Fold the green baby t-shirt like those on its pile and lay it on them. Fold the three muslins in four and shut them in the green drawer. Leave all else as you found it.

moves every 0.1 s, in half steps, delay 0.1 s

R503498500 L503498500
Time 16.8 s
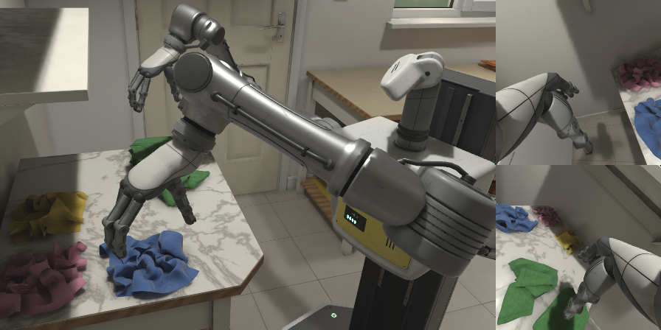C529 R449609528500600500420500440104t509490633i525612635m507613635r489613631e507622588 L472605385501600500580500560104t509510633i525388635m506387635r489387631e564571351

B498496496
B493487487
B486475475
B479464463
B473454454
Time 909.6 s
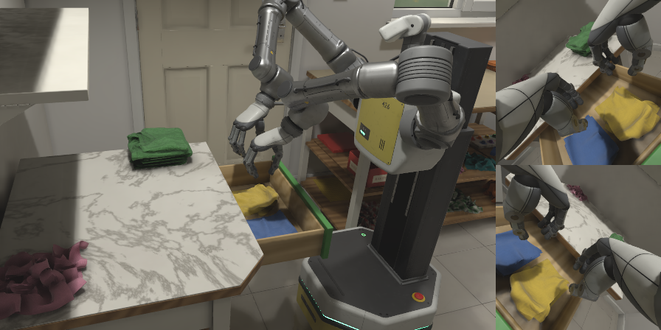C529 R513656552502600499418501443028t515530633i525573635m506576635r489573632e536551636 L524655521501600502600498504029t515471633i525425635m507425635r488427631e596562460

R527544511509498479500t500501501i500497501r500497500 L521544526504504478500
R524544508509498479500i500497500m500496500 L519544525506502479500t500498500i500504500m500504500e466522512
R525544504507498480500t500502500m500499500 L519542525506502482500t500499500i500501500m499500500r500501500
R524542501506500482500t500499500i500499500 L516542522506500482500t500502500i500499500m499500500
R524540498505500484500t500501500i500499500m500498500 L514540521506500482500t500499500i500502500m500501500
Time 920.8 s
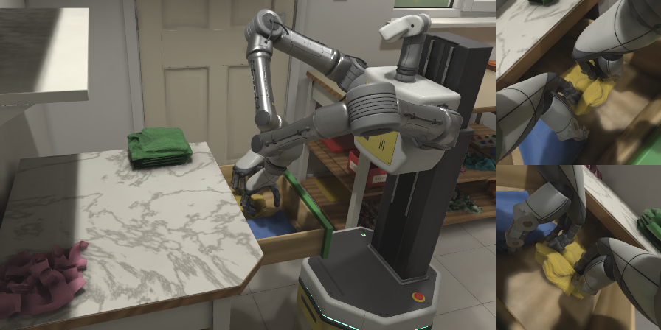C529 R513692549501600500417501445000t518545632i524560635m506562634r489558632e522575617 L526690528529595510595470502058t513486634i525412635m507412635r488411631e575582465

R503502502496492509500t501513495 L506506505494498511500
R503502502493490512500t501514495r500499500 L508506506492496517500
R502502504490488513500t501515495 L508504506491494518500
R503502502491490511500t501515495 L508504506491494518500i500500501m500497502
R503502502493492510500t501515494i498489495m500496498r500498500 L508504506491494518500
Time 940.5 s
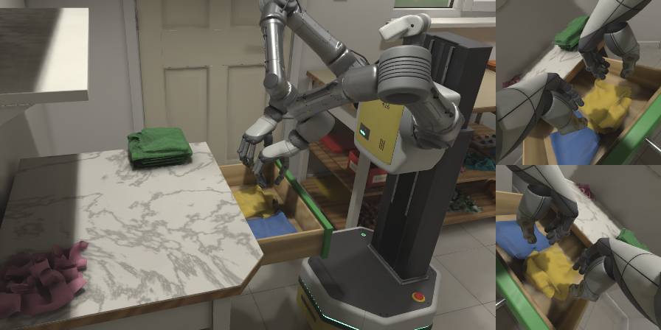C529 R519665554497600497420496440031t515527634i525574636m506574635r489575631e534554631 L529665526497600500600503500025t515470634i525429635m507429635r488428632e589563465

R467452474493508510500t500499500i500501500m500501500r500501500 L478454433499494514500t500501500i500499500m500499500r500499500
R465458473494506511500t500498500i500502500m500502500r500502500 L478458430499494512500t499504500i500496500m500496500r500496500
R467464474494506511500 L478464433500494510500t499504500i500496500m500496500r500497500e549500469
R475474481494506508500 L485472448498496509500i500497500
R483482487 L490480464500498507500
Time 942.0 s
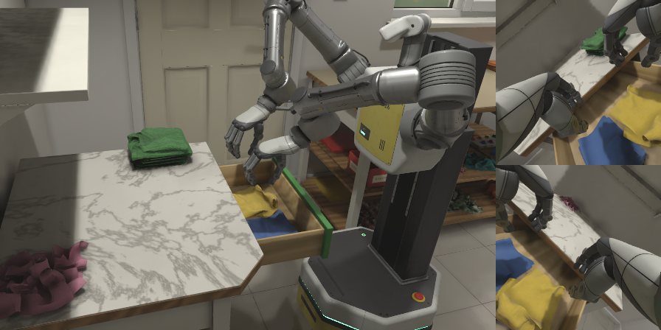C529 R509654546488599492417485446036t514524634i525577636m506577635r489577631e537550630 L522654509486599499599514507037t514475634i525423635m506423635r488422632e605562455

R527534518507494488500t500501500r500499500 L516534558502504484500t501492499i500503500m500501500r500502500
R526536515507494488500t500501500i500498500m500499500r500499500 L516538555502504484500t500499500i500502500m500502500e448504531
R523538513508494486500m500498500r500498500 L515538549502504484500t500498500m500501500r500502500e450506532
R519538512510494487500t500503500i500498500m500499500 L514536544502504484500t500503500e455510529
R518538509507494488500t500508499i499496499m500498499 L514536538502504484500t500499500e459514524
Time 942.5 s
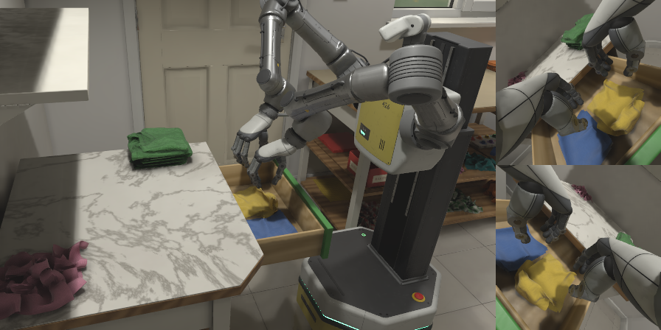C529 R516665550500600499420500441031t515527634i525574636m506574635r489575631e534554629 L527665523502600501600498503030t515471634i525425635m506424635r488425632e590563464

R517538508504496491500t499500500i500499500m500499500 L511538531503504487500t500495499i500503499m500501499e463518519
R515540507504498495500t500498500i500501500m501500500 L509538527t501490498i500505499m500503499
R515542507502498497500m500501500 L509538524t500492498
R515540504e483526479 L510536520t499505501i500497501m500498501
R512540504e483526479 L508536516t498509502i500497501m500499501
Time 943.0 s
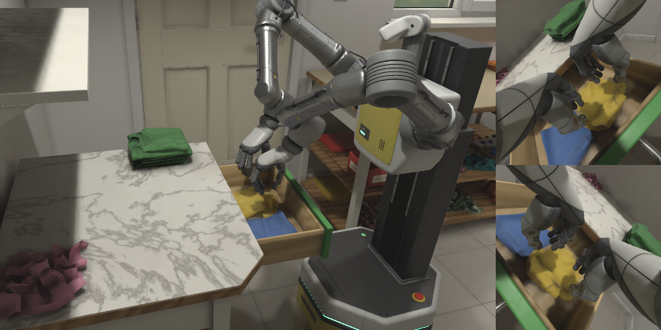C529 R520674552505600502421506439030t515527634i525573635m507574635r489574631e530559626 L529674530508600502600492502019t516463632i525430634m506427634r488425632e583566468

R510538503 L506534512i500497501
R506538502 L504532508501500498500
R503536502 L502530504
R502534501 L502530501500500500500
R502534501 L502528501
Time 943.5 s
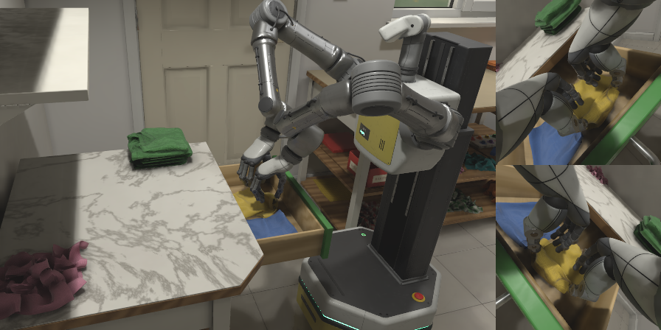C529 R521685552506600502421506439030t515527634i525574635m506574635r489574631e525568622 L530684532509600503600491501031t515472634i525426635m506426635r488425632e576574470

R502532501 L502526501
R502528501t500501500m500499500r500499500 L500522500t500499500i500501500m500501500r500501500
R502518501t500503500i500498500m500500501 L503516500
R502510501t500507499i500496499m500499500r500496500 L503510500
Rt500501500i500499500r500499500
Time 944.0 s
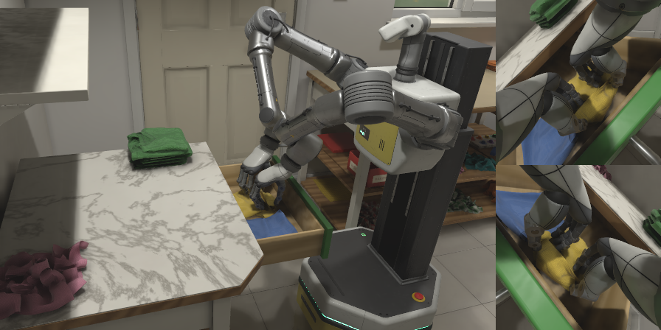C529 R521691552506600502421506439028t515529634i525573635m506574635r489574631e522573621 L530689532508600503600491501029t515472634i525427635m506426635r488426632e574578470

Rt500504499i500498499m500498499r500496500
Ri500498500r500496500
Rt500508498i499495499m500497499 Lt500497500i500503500m500503500r500503500
Rt501513496i499493498m500496499 Lt500493499i500504499m500501500r500506500
Rt501513496i499493498m500496499r500499500 L502500501t501486496i499508498m500504499
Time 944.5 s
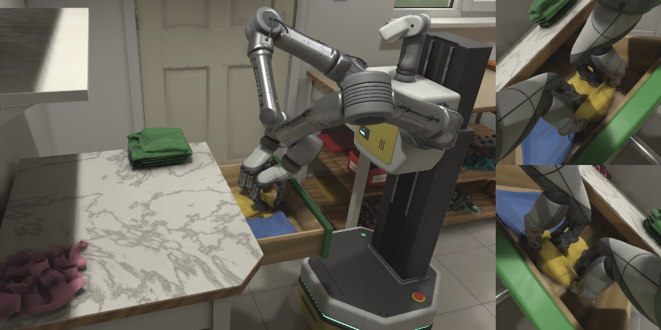C529 R521692552505600502421505439017t516536632i524568634m506571634r489568631e522574621 L530689532508600503600492501026t515470634i525428635m506428635r488428632e573578470

Rt500508498m500497500r500498500 Lt501483495i499509497m500505498r500504500
Rt499506499i500496500m500497500 Lt501485495i499508498
Rt499505499i500496499m500497500r500498500 Lt500491497i500506499m500503499r500502500
Rt499506498i500495499m500497499r500497500 Lt499494498m500502500r500502500
R502500501t499507498i499494499m500497500r500497500 Lt499495499i500505499m500503500r500502500
